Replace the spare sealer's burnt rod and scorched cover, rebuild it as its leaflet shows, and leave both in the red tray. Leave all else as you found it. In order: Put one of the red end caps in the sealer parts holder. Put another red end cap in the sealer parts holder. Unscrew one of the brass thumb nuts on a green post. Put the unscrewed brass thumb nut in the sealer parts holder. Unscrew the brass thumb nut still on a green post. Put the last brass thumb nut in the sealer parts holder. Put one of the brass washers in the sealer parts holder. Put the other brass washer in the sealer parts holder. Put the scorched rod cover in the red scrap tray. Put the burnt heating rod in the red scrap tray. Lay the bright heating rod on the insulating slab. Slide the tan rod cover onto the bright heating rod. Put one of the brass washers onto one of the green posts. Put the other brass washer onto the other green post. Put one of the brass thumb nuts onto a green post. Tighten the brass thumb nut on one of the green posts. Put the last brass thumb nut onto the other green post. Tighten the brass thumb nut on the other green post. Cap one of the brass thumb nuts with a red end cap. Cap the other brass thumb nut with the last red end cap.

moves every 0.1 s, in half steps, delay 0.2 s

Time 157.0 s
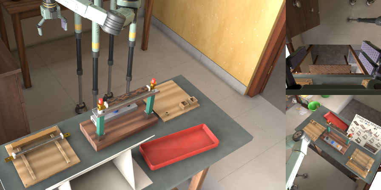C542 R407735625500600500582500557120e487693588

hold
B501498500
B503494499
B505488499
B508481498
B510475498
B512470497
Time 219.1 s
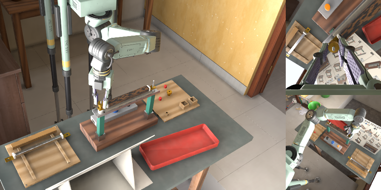C542 R481725488500600500598500482026e529695558

R500500500500380500500
R500500500500382500500
R502500500500382500500
R502500500500382500500
R500500500500382500500
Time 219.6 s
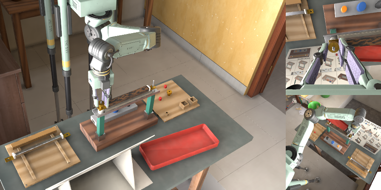C542 R481725488500600500583500556026e529690560

R500500500500378498500
R500500502500380498500
R502500502500380500500e498488506
R502500500500382500500e502504500
R500500500500382500500e500506496
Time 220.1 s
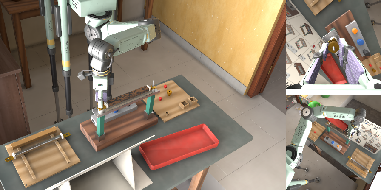C542 R481725488500600500488500599026e527683564

R500500500500380500500
R500500500500380500500e500500500
R500500500500380500500e500502500
R500500500500380500500e502506496
R500500500500382500500e500500500
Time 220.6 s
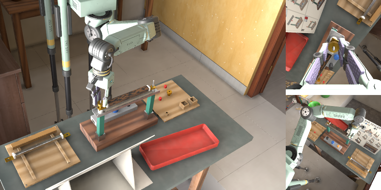C542 R482725489500600500407500536025e527683564

R500500500500380500500e502504498
R500500500500378500500
R500500500500380498500e500500500
R500500500500380498500e498500500
R500500500500378500500e500508494
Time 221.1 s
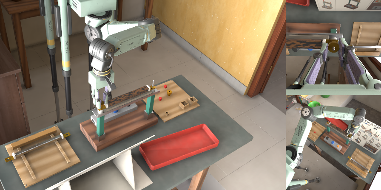C542 R482725488500600500426500433025e528683564

R500500500500378500500e500500500
R498500500500388500500
R500500500500430500500
R500500500500472500500
hold
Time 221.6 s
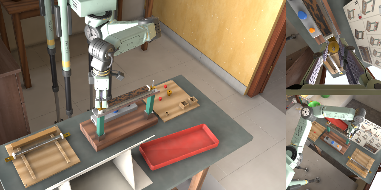C542 R481725489500600500522500403025e527682564

hold
R500500500500500500510
R500500500500500500509
hold
hold
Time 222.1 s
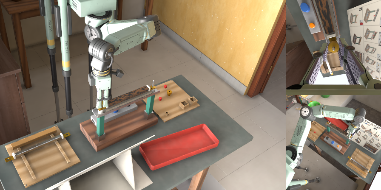C542 R481725489500600500534500406027e527681565

R500500500500508500500
R500500500500548500500
R500500500500592500500
R500500500500614500500
R500500500500620500500
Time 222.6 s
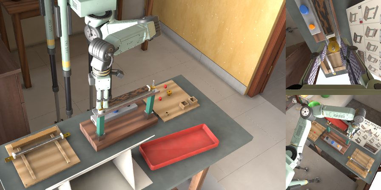C542 R481725489500600500521500402035e527682564

R500500500500620500500
R500500500500620500500e505534484
R500500500500622500500
R500502498500618500500
R500502500500620498500e498500498
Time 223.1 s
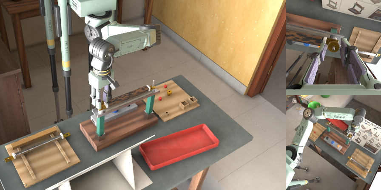C542 R482724489500600500424500435035e529690561

R500500500500622498500
R500498500500620500500e500498500
R500500500500618502500e500494502
R500500500500620500500
R500500500500618500500e500496502
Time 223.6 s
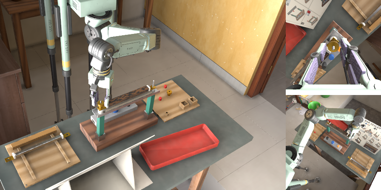C542 R481725488500600500407500537035e529693559

R500500500500618500500
R500500500500620500500e500506496
R498500500500618500500e498496500
R500500500500620500500
R502500500500620500500e500506498
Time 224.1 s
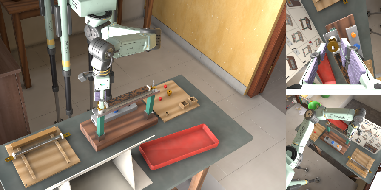C542 R481725489500600500490500600035e529693559

R500500500500620500500e498492502
R500500500500618500500
R500500500500622500500e500496500
R500502500500622500500e498494500
R500500500500612500486
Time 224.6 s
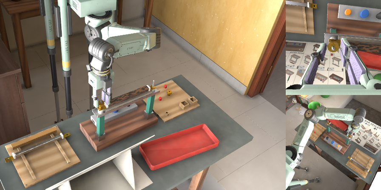C542 R481724489500600500583500555035e529692560

R500498500500570500500
R500500500500526500500
hold
hold
hold
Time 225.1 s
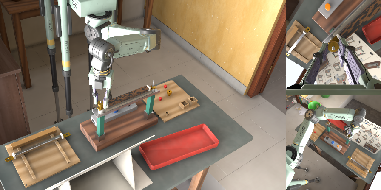C542 R481724488500600500598500482027e529693559

R500502500500492500494
R500500500500452500500
R500500500500406500500
R502500500500384500500
R502500500500382500500
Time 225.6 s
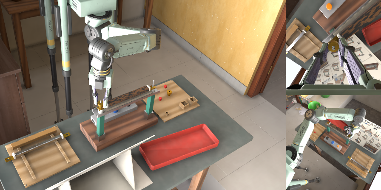C542 R481724489500600500600500496025e529692560

R500500500500378500500
R500500500502378498500
R500500500502382500500
R500500500500382500500e496484506
R500500500500382500500
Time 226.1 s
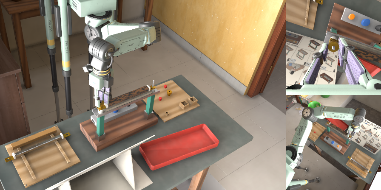C542 R481724488500600500550500586025e528685563

R500500500500382500500e500502498
R500500500500380498500e502502502
R500500500500380500500e500504498
R500500500500378500500e500500500
R500500500500382500500e502504498
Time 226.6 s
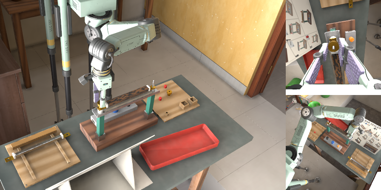C542 R482724489500600500448500585025e527683564

R500500500500382500500e500500500
R500500500500382498500e498494502
R500500500500382498500e500500500
R500500500500380498500e500500500
R500500500500380498500e500504500
